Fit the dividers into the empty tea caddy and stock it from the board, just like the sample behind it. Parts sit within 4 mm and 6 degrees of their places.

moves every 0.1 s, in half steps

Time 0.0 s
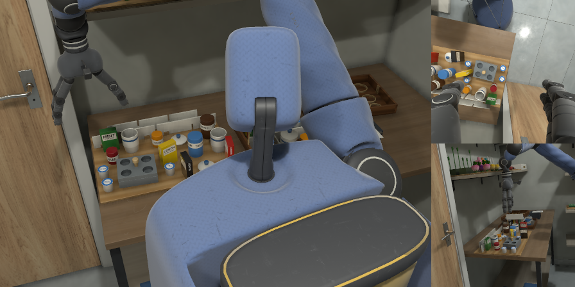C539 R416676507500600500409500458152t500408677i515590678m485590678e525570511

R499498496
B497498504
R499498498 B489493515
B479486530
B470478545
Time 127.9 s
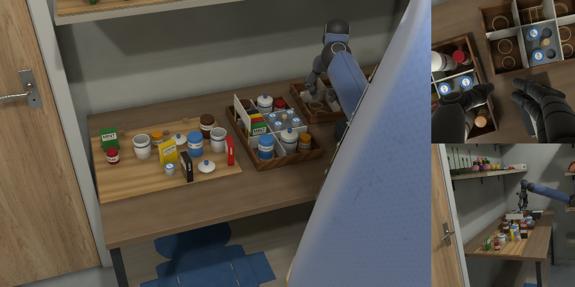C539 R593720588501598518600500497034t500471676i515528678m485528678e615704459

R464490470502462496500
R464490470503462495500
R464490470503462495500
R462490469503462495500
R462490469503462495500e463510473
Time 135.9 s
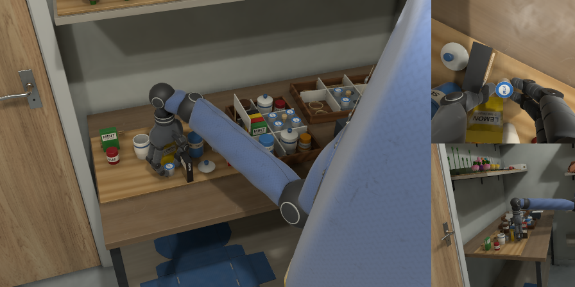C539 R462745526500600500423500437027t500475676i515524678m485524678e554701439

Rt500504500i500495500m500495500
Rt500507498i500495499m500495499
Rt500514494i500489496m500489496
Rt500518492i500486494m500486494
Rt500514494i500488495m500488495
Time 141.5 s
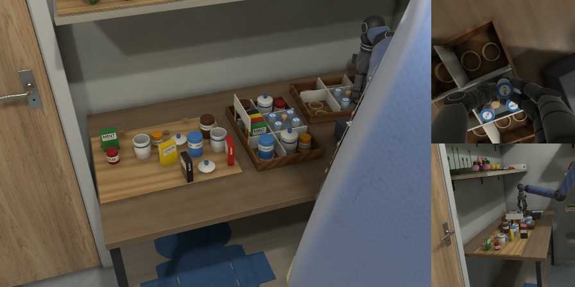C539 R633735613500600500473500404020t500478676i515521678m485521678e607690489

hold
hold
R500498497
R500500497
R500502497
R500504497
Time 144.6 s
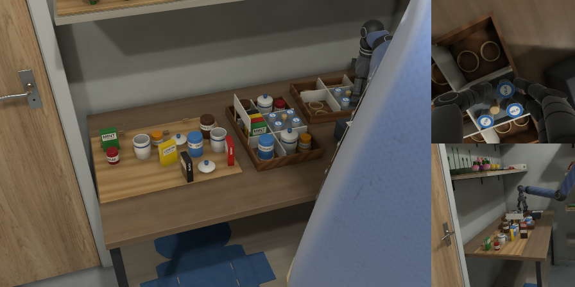C539 R633739613500600500473499404041t500466676i515529678m485530678e608690488

Rt500505500i500497500m500497500
Rt500511498i500492498m500492498
Rt500517496i500488497m500488497
Rt500498501i500504501m500503501
Rt500492503m500507502
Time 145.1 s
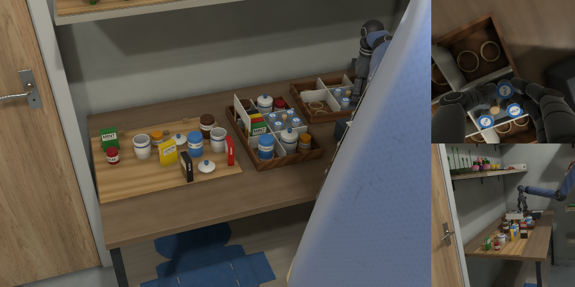C539 R633739613500600500473499404029t500474675i515525677m485525677e608690488

Rt500490503i500509502m500509502
Rt500495501i500504501m500504501
R499490496i500501500m500501500
R499472496
R493450495503500500500t500501500i500499500
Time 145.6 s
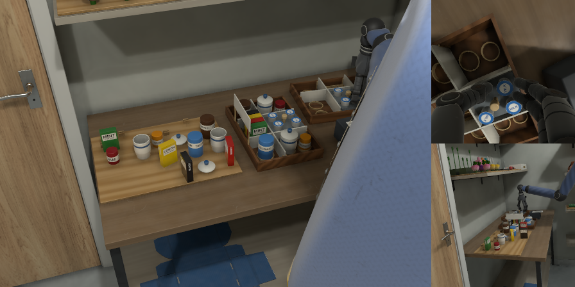C539 R633736613500600500473500404041t500467677i515531678m485531678e607690489

R484434490
R468432479504504499500t500502500i500498500m500499500
R452438469507512499500t500508498i500493499m500494499
R440452460507520499500t500503499i500497499m500498499
R438468460506528501500t500508498i500493499m500494499
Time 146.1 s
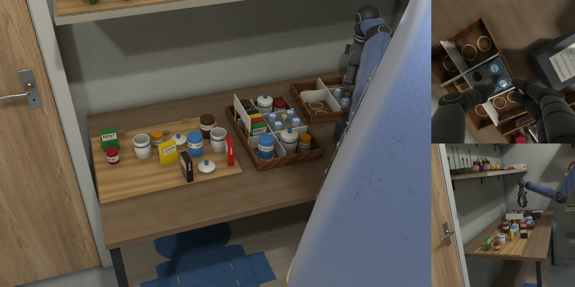C539 R622721606500600506464506407031t500473676i515526678m485527677e596693484

R439480462504534502500t500498501i500502501m500501501
R443490464505538503500i500503501
R444490465505540503500
R444490465504540505500m500501500
R444488465505538506500
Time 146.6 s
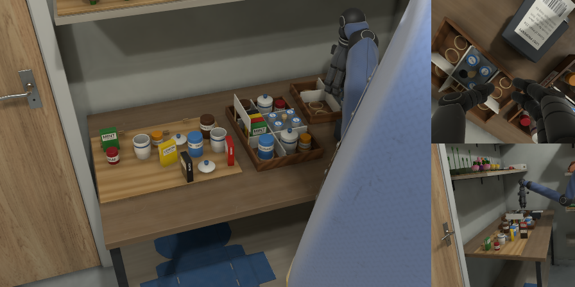C539 R607719597500599511434508425034t500471677i515528678m485528678e592699472

R443490466503538508500
R443488466503538508500
R443488466503538508500
R443490466503538508500
R441490468503536508500
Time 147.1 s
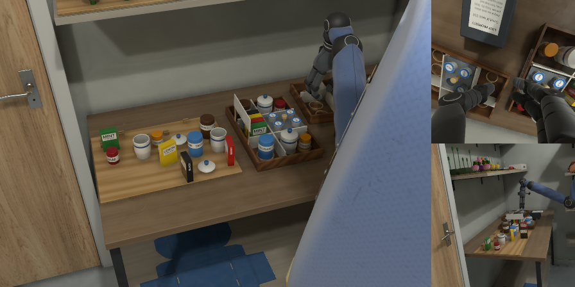C539 R591716589499599515412506453034t500471677i515528678m485528678e589703462

R444488468503536508500
R444488468502538509500
R442488469502538509500e507508479
R441488470502538509500e509506483
R442488469500538510500e506506485
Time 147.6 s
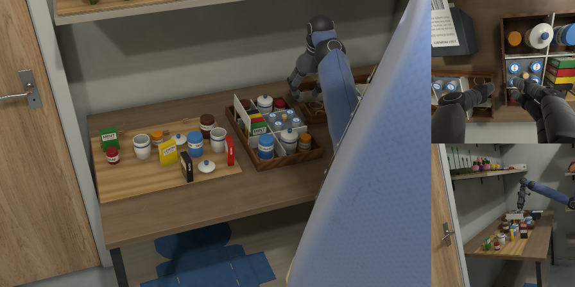C539 R576714582498598518401500486034t500471677i515528678m485528678e592706454

R441488470502538512500
R441488470500536510500
R441488470500536510500
R440486473499538511500
R440488473499538511500
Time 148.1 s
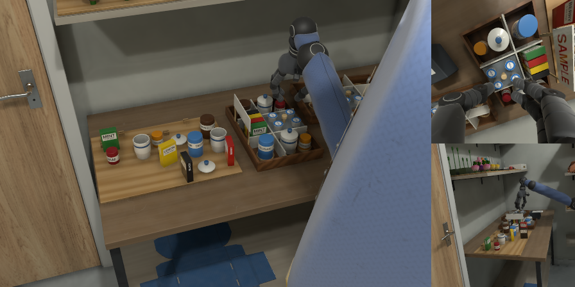C539 R562712576495598519402492517034t500471677i515528678m485528678e594707451

R440488473499536511500
R440488473499536511500
R440488476499536511500
R440488476499536511500
R439488475497538512500
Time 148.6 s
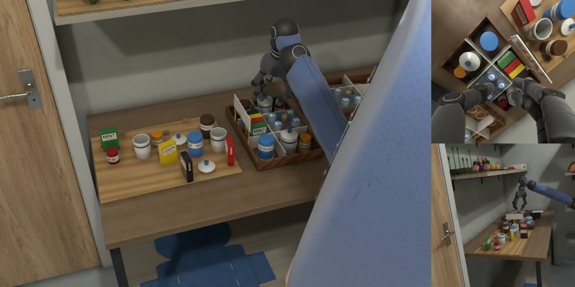C539 R544709569493598520416483551034t500471677i515528678m485528678e595707451

R437488476497538512500
R439488477497536512500
R439488477497536512500
R437486479497536512500
R438486480497536512500
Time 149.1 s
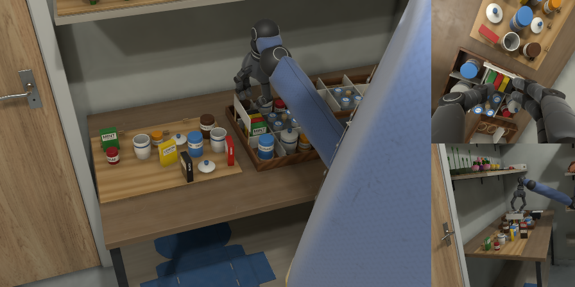C539 R527707564490597521440477577034t500471677i515528678m485528678e595706454

R438488480497536512500
R437488479497536512500
R437486481498536514500
R437486481498536514500
R437488481497536515500
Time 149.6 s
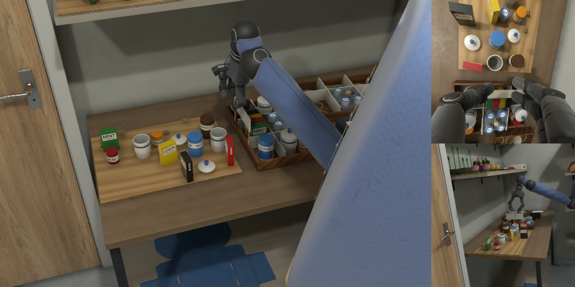C539 R511705559486596523471474592034t500471677i515528678m485528678e593705458

R438488483497536515500
R436488484497536515500
R436486484496536514500
R435488483494536515500
R435490483494536515500
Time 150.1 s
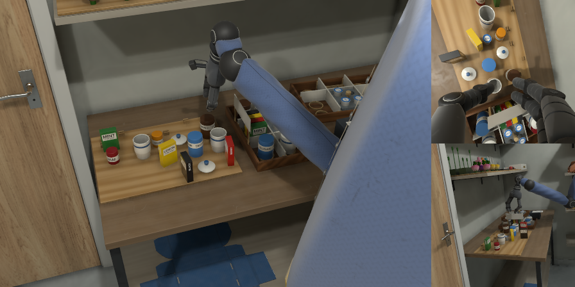C539 R494703556482595524507477597034t500471677i515528678m485528678e588702463

R434492484493534513500
R435496485492534512500
R435500485492536512500
R435506485492536512500
R432508485492536512500
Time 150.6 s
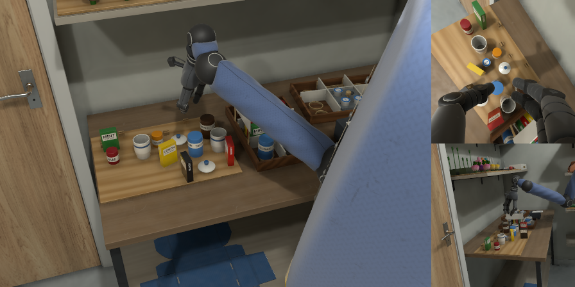C539 R476704553480595523540487591034t500471677i515528678m485528678e580699468

R429512485492534512500
R424520484490530510500
R419532482491522507500
R425540486491514502500
R446548490491506495500
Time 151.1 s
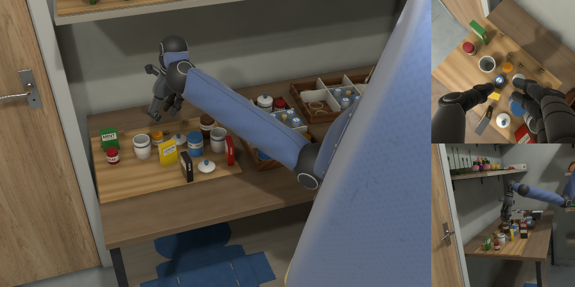C539 R458711549479596519558496581034t500471677i515528678m485528678e565696467

R469556496488502489500
R486572496483500482500
R496578498481498479500
R499578498482498481500
R499568498486500486500
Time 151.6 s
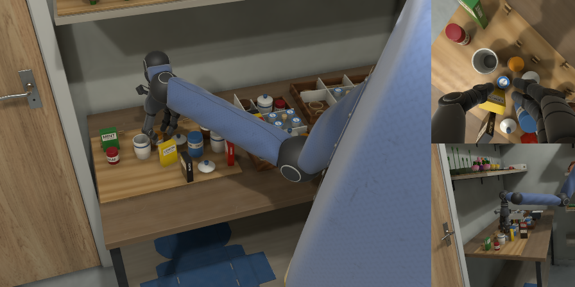C539 R454733549496600503558500581034t500471677i515528678m485528678e554691469

R500554497491500489500
R500532497495500494500
R502512499
hold
hold
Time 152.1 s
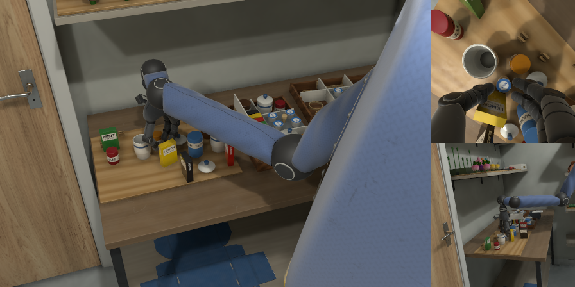C539 R454739549500600500558500581034t500471677i515528678m485528678e551690469

hold
R500502497
R502510496
R502518496
R500520497
R500518497
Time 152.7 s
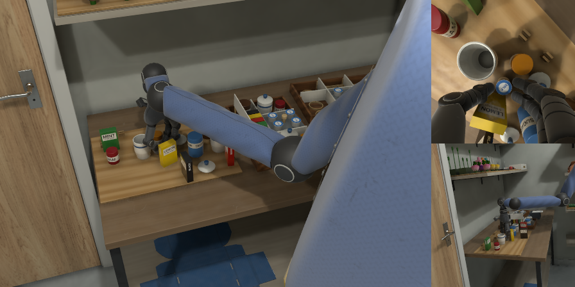C539 R454743549500600500558500581034t500471677i515528678m485528678e550690467

R500514497
R500508497
hold
R500496497
Rt500504500i500495500m500496500
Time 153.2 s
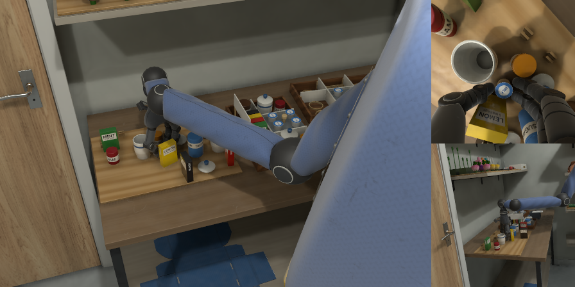C539 R454745549500600500558500581034t500471677i515528678m485528678e550690466

Rt500505500i500494500m500495500
Rt500505500i500494500m500495500
Rt500504500i500496500m500495500
Rt500509497i500493498m500493498
Rt500517493i500486495m500487495
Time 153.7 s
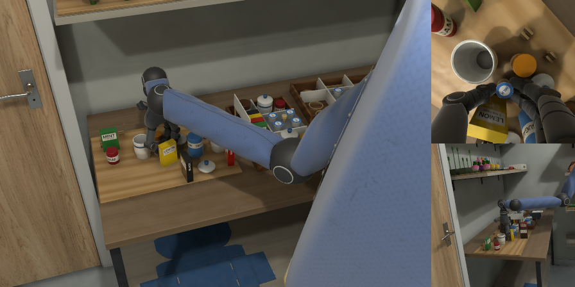C539 R454745549500600500558500581021t500478676i515521678m485522678e550690466

Rt500519492i500485494m500485494
Rt500515494i500488495m500488495
Rt500515495i500488496m500487496
hold
Rm500488496
R500492497t500514495
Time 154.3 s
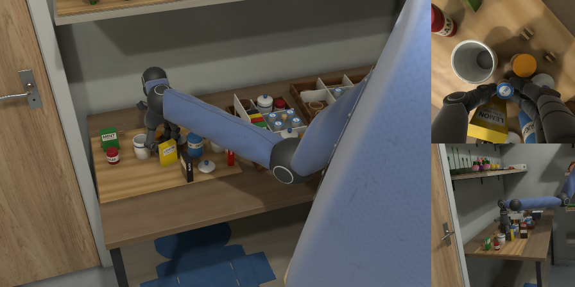C539 R454745549500600500558500581019t500479676i515520678m485521677e550690466

R500478497501500502500t500513495i500489496m500489496
R499458498502500503500i500490497m500489497
R500432497507500505500t500512496m500490497
R502412496510500510500
R505406496517500518500t500511496i500490497
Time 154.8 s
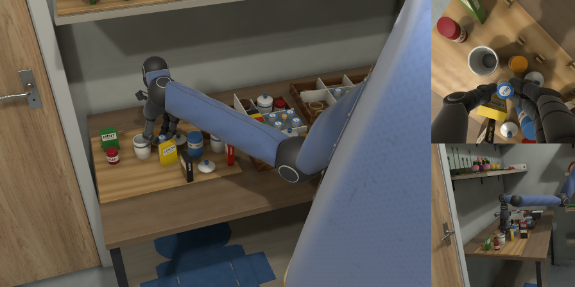C539 R454733549496600505558499581019t500479676i515520678m485522678e554691468

R505408496521500524500i500491497
R506416495521500524500t500510496m500490497
R509422498520500522500m500491497
R524434504517500518500i500492497
R541442513514500512500
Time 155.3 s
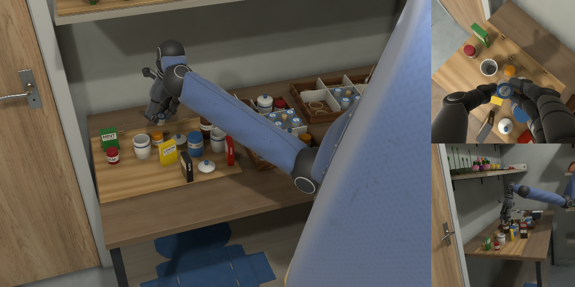C539 R456712549476595522558496581020t500479676i515520678m485522678e564697464

R564450526515498506500t500511496i500491497m500490497
R583456534515494503500
R595466539513490500500
R601474540512488496500
R601482540511488491500
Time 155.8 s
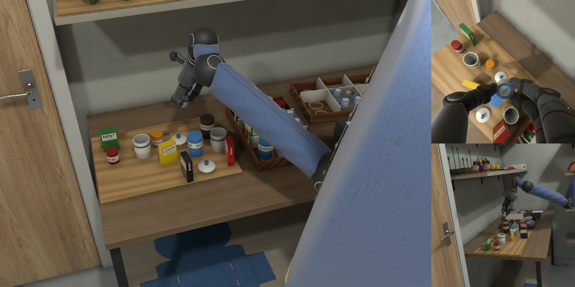C539 R477702559472591531553488584020t500479676i515520678m485522678e578701463

R601492540510490490500
R600498543510490490500
R602504544508488488500
R600506543508488488500
R601506540508490488500
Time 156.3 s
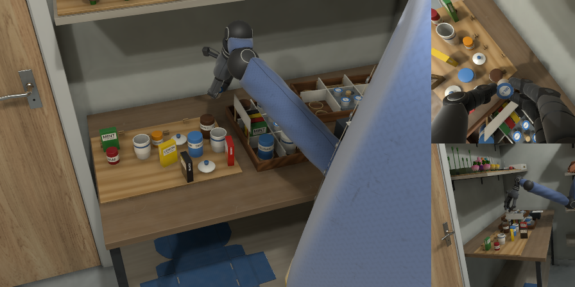C539 R501702570476591535543478587020t500479676i515520678m485522678e589703460

R601506540508490488500
R602506542507488487500
R600506543506488485500
R600506543506490485500
R602506542506490485500
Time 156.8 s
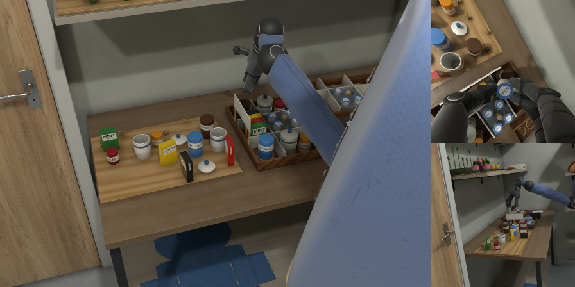C539 R530705583483591538530468590020t500479676i515520678m485522678e596705458

R602504542504490486500
R600504543504490486500
R599506541504488486500
R601506540504488486500
R602504542504490486500
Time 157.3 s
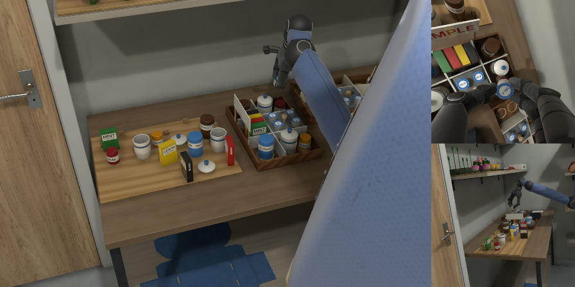C539 R557708595489591540516462591020t500479676i515520678m485522678e599705458

R600504543502490486500
R600506543502490486500
R600506543500490487500
R602504542499488486500
R600502543497488487500
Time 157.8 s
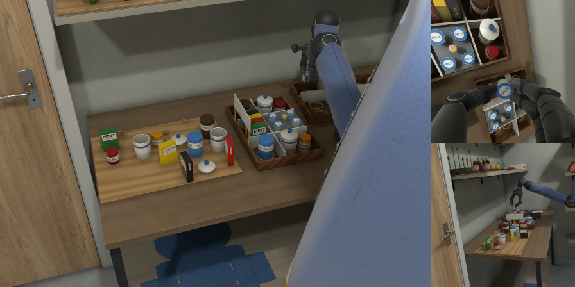C539 R584710607495592539502461592020t500479676i515520678m485522678e601703464

R602504542496488488500
R600504543493488488500
R600504543493488488500
R600506543490490490500
R599510541485490491500
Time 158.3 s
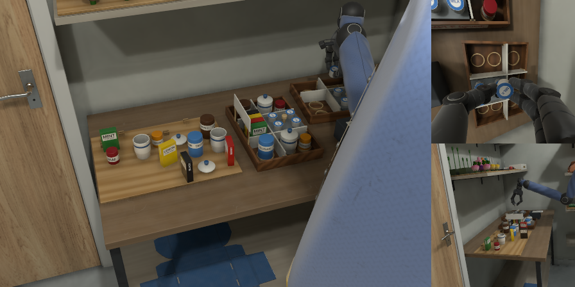C539 R610713619500595532488468594020t500479676i515520678m485522678e606697476

R590520539479492493500
R575534533475496497500
R556546525474500500500
R539554517476500501500
R522558508478500502500
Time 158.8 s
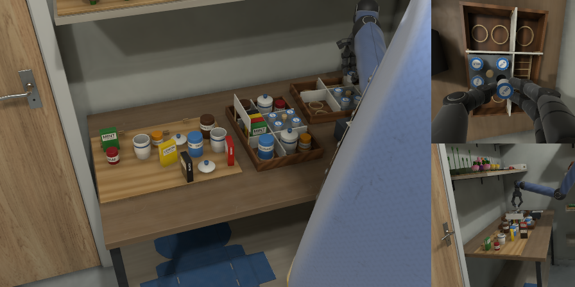C539 R628724627501599510484490598020t500479676i515520678m485522678e613687493

R510554503483500501500
R502542499490500500500
R499528496496500501500
R499514496
hold
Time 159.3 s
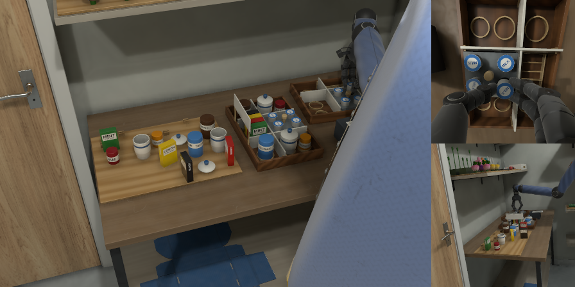C539 R629735627500600501483499599020t500479676i515520678m485522678e614684497

hold
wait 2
R500498497
R500500497499500498500
R500502497
R500504497
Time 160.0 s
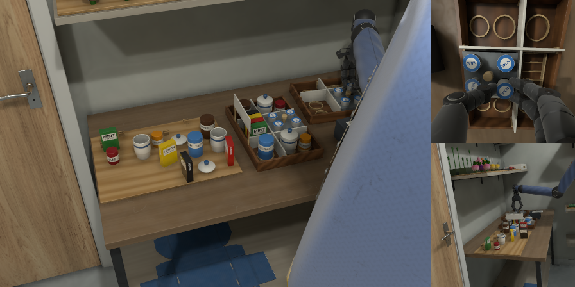C539 R629736627501600500484500599020t500479676i515520678m485522678e614683497

R500506497
R500506497
R500506497
R500506497
R500506497
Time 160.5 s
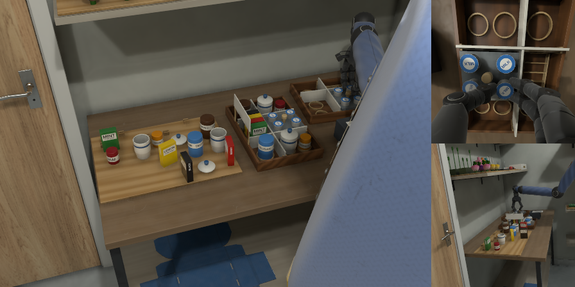C539 R629738627501600500483500599020t500479676i515520678m485522678e614684497

R500506497
hold
hold
R500496497
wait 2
Rm500489496
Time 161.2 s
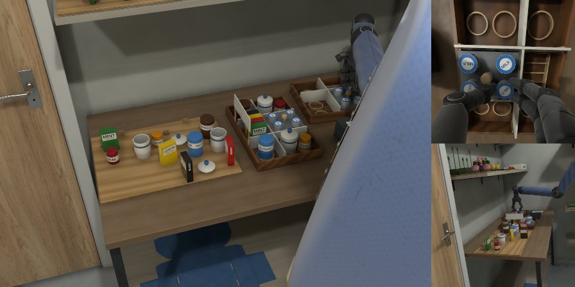C539 R629739627501600501483500599019t500479676i515520678m485521678e614684497

Rt500507498i500495498m500493498
Rt500501500i500499500m500499500
Rt500499500i500501500m500501500
Rt500498500i500502500m500502500
Rt500497500i500504500m500503500
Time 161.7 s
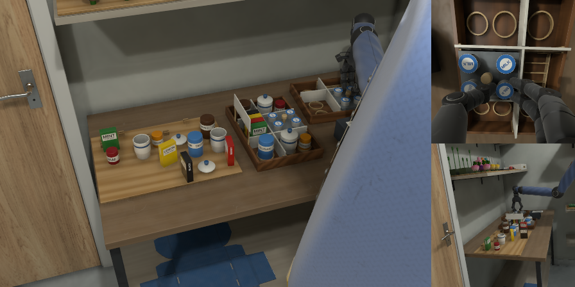C539 R629739627501600500483500599024t500476676i515522678m485524678e614684497

Rt500497500m500503500
Rt500497500i500503500m500503500
Rt500497500i500503500m500504500
Ri500503500
hold
Rt500497500i500507501m500506501
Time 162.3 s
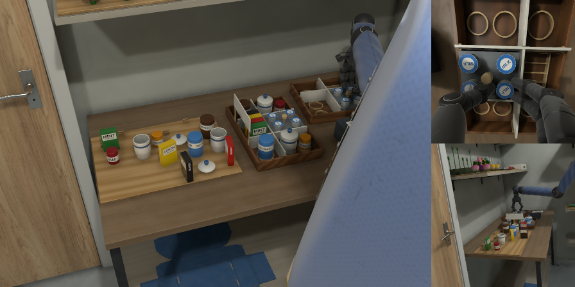C539 R629739627501600501484500599030t500472676i515524677m485526677e614684497

Ri500508501m500507501
Ri500509501m500508501
R500496500i500509501m500508501
Rm500508501
Ri500509502
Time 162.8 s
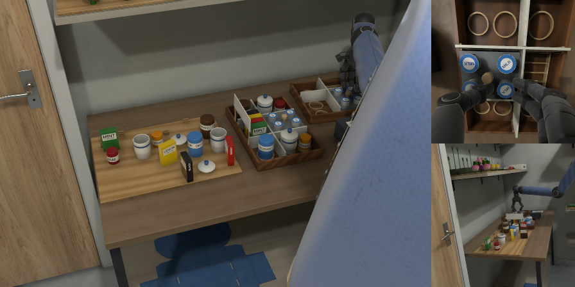C539 R629739627501600501484500599035t500470676i515527677m485528677e614684497

hold
R500490500t500499501m500508502
R500474497i500509503
R499458496i500509502m500507502
R496450488i500500501m500499500
R491450482i500495499m500495499
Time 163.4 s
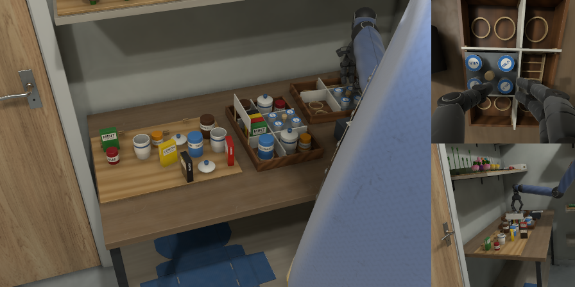C539 R629732627501600501483499599044t500469677i515536679m485536679e614684497

R486458476i500494499m500494499
R481466469t500492500i500504499m500504500
R476474463t500488500i500509500m500510500
R470480452501498502500i500509500
R460486437503496500500
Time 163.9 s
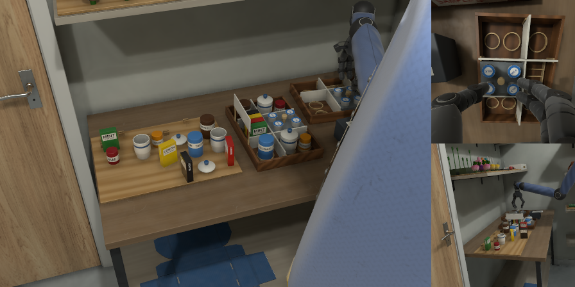C539 R624725620501600501483499599055t500460677i515538679m485538678e613689490

R449488423504494499500
R440486415507494499500
R436486410510492500500
R434486407510492500500
R432486408508492501500
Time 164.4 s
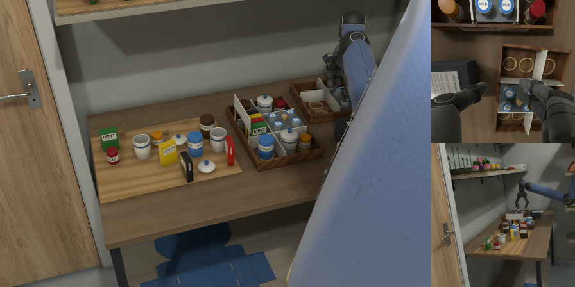C539 R608721597501599510477490597061t500457677i515541679m485541678e609701468

R432486411506492501500
R429488414506492501500
R426486416507492502500
R424486417507492502500
R422484419504492502500
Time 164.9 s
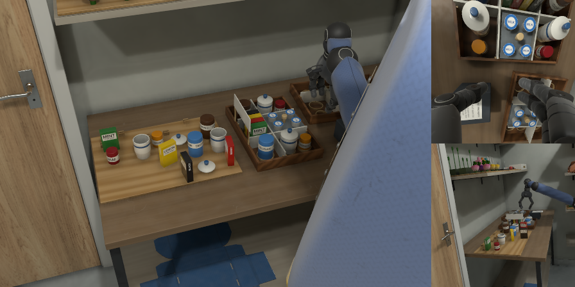C539 R591718577500599517471484594061t500457677i515541679m485541678e606708447

R421486423504492502500
R417486425502492503500
R416484429504490505500
R412484432504490505500
R411484436501492504500
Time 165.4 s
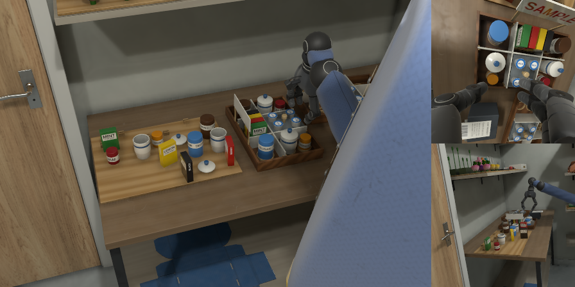C539 R570715558496598521464479591061t500457677i515541679m485541678e606711433

R407484438501492504500
R406484442502490506500
R404486443502490506500
R402484448499492506500
R400484452499492506500
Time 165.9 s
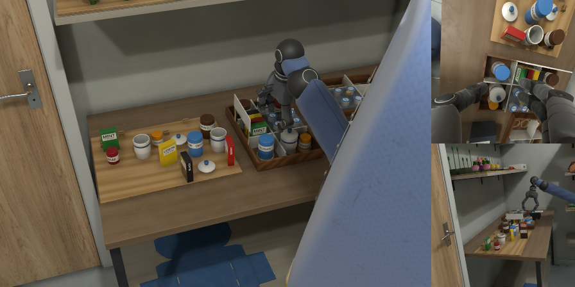C539 R545711543492597523458476588061t500457677i515541679m485541678e604712428

R398484456499492506500
R395484458499490506500
R395484461498490504500
R395488464498492504500
R396494465498492504500
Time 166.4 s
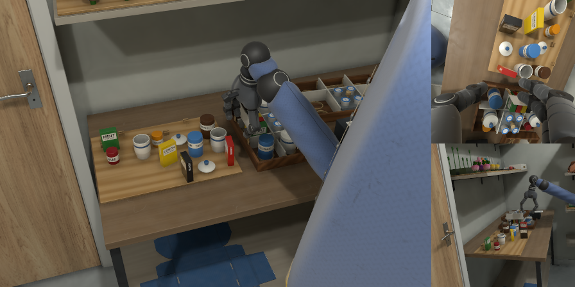C539 R516708531487597521452475584061t500457677i515541679m485541678e597711432

R394500467497492505500
R393508468495492504500
R392518471497492502500
R398526471494492499500
R409534475492496496500
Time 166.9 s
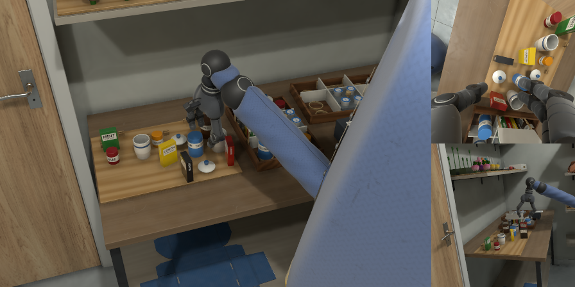C539 R489712523485597517447478582061t500457677i515541679m485542678e585709437

R423540480489498493500
R446546487487498490500
R465546492486500488500
R483544495488500489500
R496532498493500491500
